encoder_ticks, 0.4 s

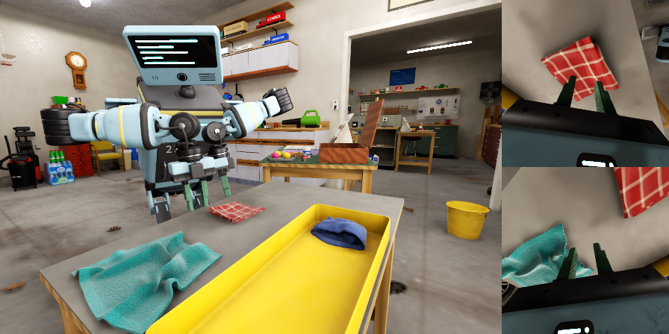R joints 121 32 -89 93 87 -84 -117, 568 -134 91, 6 7 -100, 3 100 7, 31. L joints 137 10 -111 108 87 -76 -17, 451 16 69, 18 12 -98, -89 43 -11, 35. Torso joints 294. Base. Camera 1165 -348 302, -83 54 -18, 55 84 -2
3429,2412,1030,3104,3035,1092,717,31,3609,2158,785,3282,3036,1180,1854,35,294,0,0,2048

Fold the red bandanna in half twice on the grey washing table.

3440,2347,1020,2920,3059,1040,386,31,3566,2146,815,3127,3102,1192,1417,35,294,0,0,2048
